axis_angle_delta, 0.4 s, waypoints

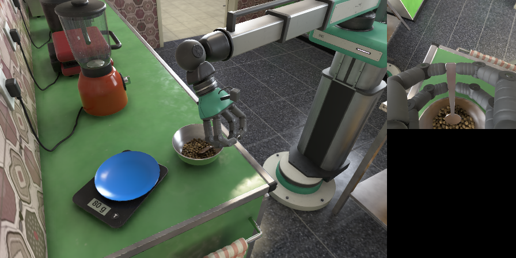R 875 210 125, -16 58 -80, 97 26 0, 9, tips 18 -13 130, 18 12 129, -18 12 136, -18 -12 136. Camera 1241 569 598, -42 -63 -65, -83 56 0

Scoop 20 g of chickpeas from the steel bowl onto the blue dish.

position: 0.4 -1.4 -2.4; rotation: -0.97 -0.26 0.00 10.6; gripper: 0.0; thumb: 0.0 0.4 -0.3; index: 0.0 -0.7 -0.4; middle: 0.0 -0.9 -0.4; ring: 0.0 1.0 -0.4
